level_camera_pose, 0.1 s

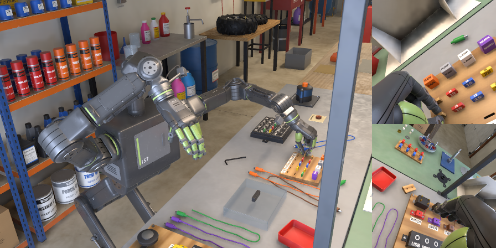R -27 491 884, 0 100 0, 72 0 -70, 96, tips 15 -12 123, 21 106 124, 4 106 125, -13 107 122, -28 104 102. L 439 778 1292, 4 100 -2, -88 4 47, 0, tips 15 -40 124, 17 -55 125, 6 -44 67, -10 -40 59, -21 -40 53. Base. Camera 1676, -2 44 90, 100 5 0
R493623471500600500572500430096t500500500i500500500m500500500r500500500l500500500 L610695573504600498412504547000t500500500i500500500m500500500r500500500l500500500 B500500500

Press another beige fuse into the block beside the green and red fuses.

L609689574t501490497i501509497m500500499r500499499l500499499
